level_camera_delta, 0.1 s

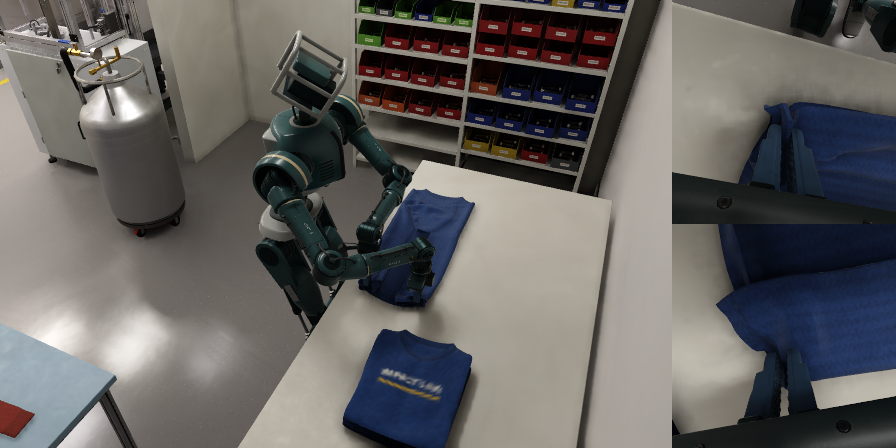R 226 1319 1244, -1 100 0, 41 1 91, 8. L 66 1317 1323, -1 100 0, 41 0 91, 7. Base. Camera 2156, -2 63 78, 100 3 0

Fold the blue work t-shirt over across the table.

R502484503500500500499 L502484503500500500497 B500500500
